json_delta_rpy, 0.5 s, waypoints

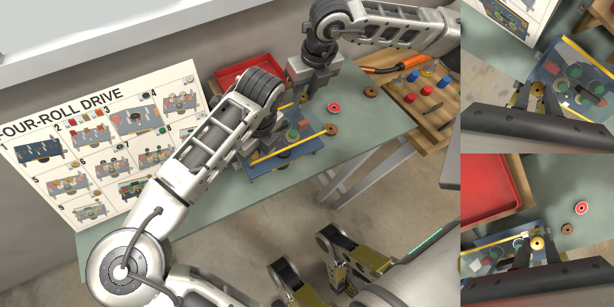R 480 -80 142, 0 0 -100, -20 -98 0, 26. L 416 112 130, 1 0 -100, 25 -97 0, 26. Camera 211 267 624, 42 -20 -89, -51 -86 -4

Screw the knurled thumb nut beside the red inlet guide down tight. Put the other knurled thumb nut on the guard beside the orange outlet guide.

{"right": {"position": {"x": 0.0, "y": 0.0, "z": -10.0}, "grip": 0.00}, "left": {"position": {"x": -0.6, "y": 0.1, "z": -0.6}, "rotation": {"roll": 0.1, "pitch": 0.3, "yaw": 0.0}, "grip": 0.00}}
